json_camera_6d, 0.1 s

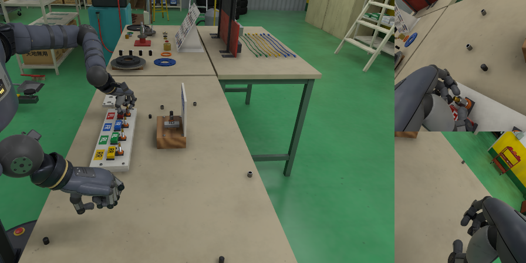R -213 168 660, 2 84 55, 88 -28 39, 15, tips 17 26 106, 17 68 108, 7 44 74, -10 40 66, -21 39 59. L -288 -82 1219, 0 82 57, -48 50 -72, 12, tips 18 -28 106, 18 -66 107, 6 -44 74, -10 -40 66, -22 -39 59. Base. Camera 621, 3 -85 -52
{"right": {"position": [-0.213, 0.168, 0.660], "rotation": [-0.483, -0.469, 0.740, 0.875, -0.280, 0.394], "gripper": 0.015, "thumb": [0.017, 0.026, 0.106], "index": [0.017, 0.068, 0.108], "middle": [0.007, 0.044, 0.074], "ring": [-0.010, 0.040, 0.066], "little": [-0.021, 0.039, 0.059]}, "left": {"position": [-0.288, -0.082, 1.219], "rotation": [0.879, 0.270, -0.392, -0.476, 0.498, -0.725], "gripper": 0.012, "thumb": [0.018, -0.028, 0.106], "index": [0.018, -0.066, 0.107], "middle": [0.006, -0.044, 0.074], "ring": [-0.010, -0.040, 0.066], "little": [-0.022, -0.039, 0.059]}, "base": [0.000, 0.000, 0.000]}

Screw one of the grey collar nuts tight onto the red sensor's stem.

{"right": {"position": [-0.213, 0.169, 0.660], "rotation": [-0.483, -0.469, 0.739, 0.875, -0.280, 0.394], "gripper": 0.014, "thumb": [0.017, 0.025, 0.107], "index": [0.018, 0.067, 0.108], "middle": [0.007, 0.043, 0.073], "ring": [-0.010, 0.040, 0.066], "little": [-0.021, 0.039, 0.059]}, "left": {"position": [-0.287, -0.081, 1.218], "rotation": [0.878, 0.273, -0.393, -0.479, 0.496, -0.724], "gripper": 0.007, "thumb": [0.018, -0.033, 0.106], "index": [0.018, -0.062, 0.107], "middle": [0.006, -0.044, 0.074], "ring": [-0.010, -0.041, 0.065], "little": [-0.021, -0.039, 0.059]}, "base": [0.000, 0.000, 0.000]}
